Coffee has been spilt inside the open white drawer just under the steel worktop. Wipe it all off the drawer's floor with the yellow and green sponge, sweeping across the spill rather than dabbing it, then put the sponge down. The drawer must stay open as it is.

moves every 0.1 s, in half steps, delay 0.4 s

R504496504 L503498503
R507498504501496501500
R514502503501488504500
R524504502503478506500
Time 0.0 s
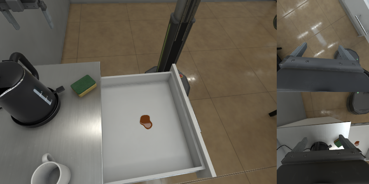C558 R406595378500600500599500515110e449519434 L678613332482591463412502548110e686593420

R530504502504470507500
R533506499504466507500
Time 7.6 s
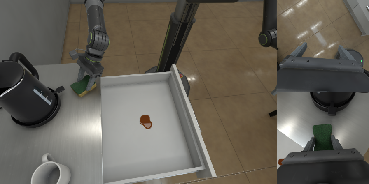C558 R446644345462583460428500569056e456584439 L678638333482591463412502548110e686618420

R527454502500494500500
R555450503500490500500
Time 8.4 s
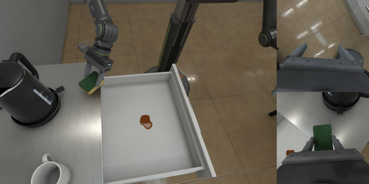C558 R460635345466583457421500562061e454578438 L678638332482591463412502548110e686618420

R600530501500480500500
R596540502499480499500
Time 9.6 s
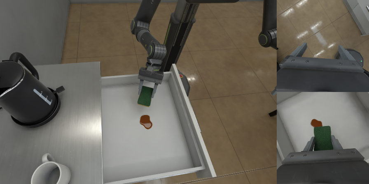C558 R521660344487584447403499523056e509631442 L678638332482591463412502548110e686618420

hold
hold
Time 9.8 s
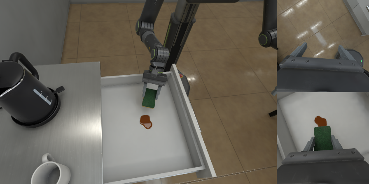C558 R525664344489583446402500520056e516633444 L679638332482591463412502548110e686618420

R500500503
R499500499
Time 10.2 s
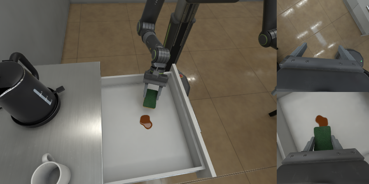C558 R526664344489584446402500520056e518633444 L678638332482591463412502548110e686618420

R488506445500492500500
R486512430499492499500
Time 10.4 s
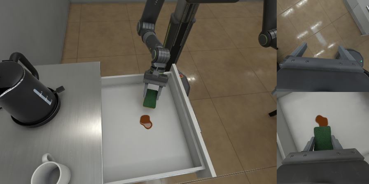C558 R526664344489584446402500520056e518633444 L678638332482591463412502548110e686618420

R486520430499492499500
R489530436499492501500
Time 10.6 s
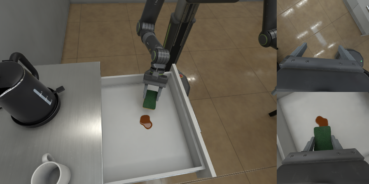C558 R525665342489584446402499519056e517633443 L678638332482591463412502548110e686618420

R491552445
R492562455500498500500
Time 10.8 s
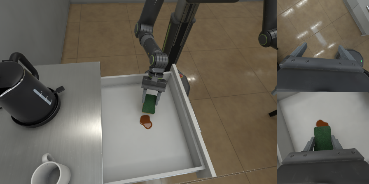C558 R524666334491584446401500515056e515632437 L678638332482591463412502548110e686618420

R495542466
R496516470
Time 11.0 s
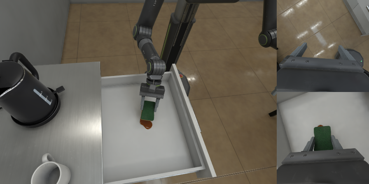C558 R522669326493583445401500512056e513631430 L678638332482591463412502548110e686618420

R496504465
R495504455
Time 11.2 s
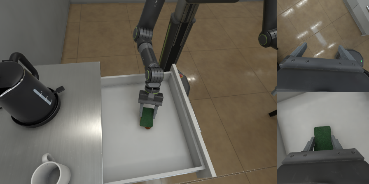C558 R521675320493583445401499511056e513630424 L678638332482591463412502548110e686618420

R494502448
R494502450
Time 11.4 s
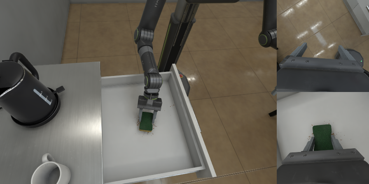C558 R521679317494583445401500511056e514629420 L678638332482591463412502548110e686618420

R494502459
R496500470
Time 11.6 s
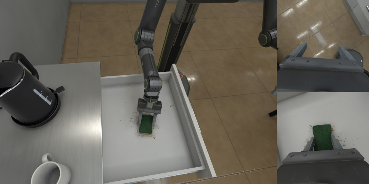C558 R521679312494583445401500511056e515628416 L678638333482591463412502548110e686618420

R499500487
hold
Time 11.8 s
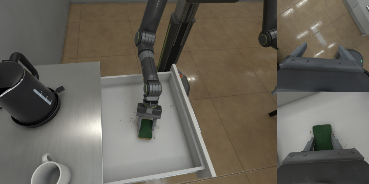C558 R520679306494583445401500511056e515626410 L679638332482591463412502548110e686618420

R500502503
hold
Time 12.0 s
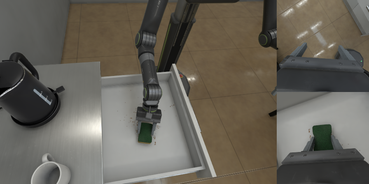C558 R519679302494583445401500511056e516625406 L678638332482591463412502548110e686618420

hold
hold
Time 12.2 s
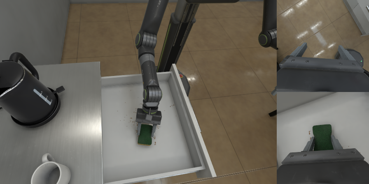C558 R519679301494583445401500511056e516624403 L678638332482591463412502548110e686618420

hold
hold
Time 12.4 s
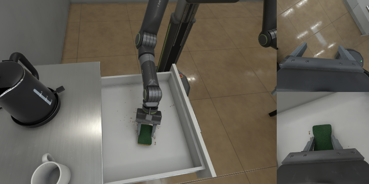C558 R519679301494583445401500511056e516624403 L678638332482591463412502548110e686618420

R511504517
R521506533
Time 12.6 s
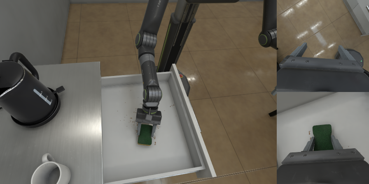C558 R519679301494583445401500511056e516624403 L678638332482591463412502548110e686618420

R529504553
R530504571
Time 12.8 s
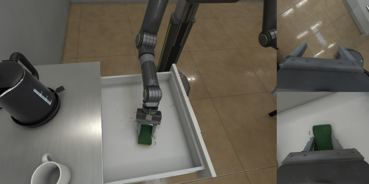C558 R519679301494583445401500511056e516624403 L678638332482591463412502548110e686618420

R524504580
R515504582
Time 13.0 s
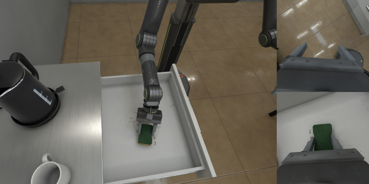C558 R521679302494583445401499511056e517624404 L678638332482591463412502548110e686618420

R510504582
R508504581
